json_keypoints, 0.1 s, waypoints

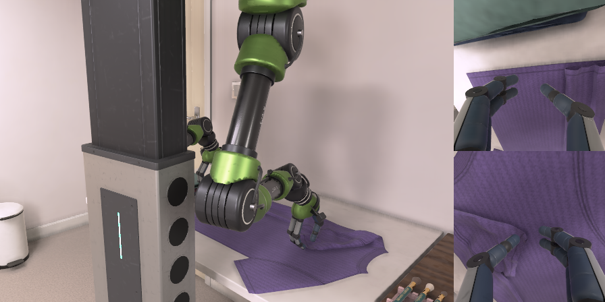R 318 -235 48, 15 -3 -99, -90 41 -15, 31, tips 0 -24 146, 12 23 147, -12 23 147. L 461 248 85, -14 2 -99, 91 -40 -14, 35, tips 0 26 145, 12 -26 147, -12 -26 146. Base. Camera -679 -652 590, 79 57 -25, 59 -81 1
{"right": {"points": [300.1, -232.2, 166.8, 341.1, -245.8, 52.1, 295.7, -225.0, 44.5], "thumb": [0.0, -24.3, 145.9], "index": [11.5, 23.3, 146.9], "middle": [-11.5, 23.3, 147.0]}, "left": {"points": [477.5, 244.8, 203.8, 485.9, 236.5, 81.3, 436.0, 258.6, 88.7], "thumb": [0.0, 26.4, 145.4], "index": [11.5, -25.9, 147.1], "middle": [-11.5, -25.8, 146.5]}, "base": [0.0, 0.0, 0.000]}

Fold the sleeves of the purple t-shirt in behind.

{"right": {"points": [290.9, -234.1, 177.1, 330.1, -247.7, 61.7, 284.6, -226.8, 54.8], "thumb": [0.0, -24.5, 145.9], "index": [11.5, 23.4, 146.8], "middle": [-11.5, 23.5, 147.0]}, "left": {"points": [471.5, 245.9, 204.5, 486.0, 236.5, 82.7, 435.9, 258.6, 87.4], "thumb": [0.0, 26.7, 145.2], "index": [11.5, -24.9, 146.1], "middle": [-11.5, -25.4, 146.6]}, "base": [0.0, 0.5, 0.000]}
